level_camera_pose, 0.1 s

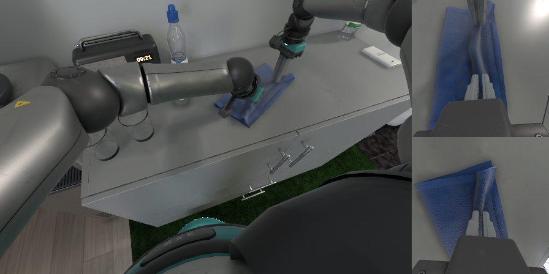R 262 396 511, 1 100 -1, 47 -2 -88, 6. L 158 392 400, 41 77 49, 76 1 -65, 6. Camera 1298, 0 84 54, 100 0 0
R565599378501600499547498412006 L539598350541577549576501435006

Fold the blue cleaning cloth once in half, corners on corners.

R566596377501600499547498412008 L539595350541577549576501435008
